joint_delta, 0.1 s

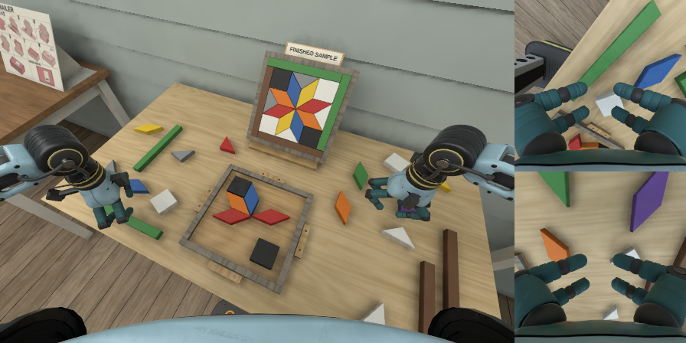R joints 59 86 -73 127 -100 80 -21, 359 -328 75, 0 0 -100, -46 -89 0, 28, tips 19 -22 109, 19 22 109, -19 22 109, -19 -22 109. L joints 44 86 -57 127 -100 81 60, 357 333 76, 0 0 -100, 95 32 0, 29, tips 19 23 109, 19 -22 109, -19 -22 109, -19 23 109. Torso joints 698. Base. Head 0 55. Camera 124 1 568, 57 0 -82, 0 -100 0

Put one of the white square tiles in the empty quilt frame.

R499494500488499499518508t500494503i500506503m500506503r500494503 L498491497487494499480501t500501501i500499500m500499500r500501500 B500500500
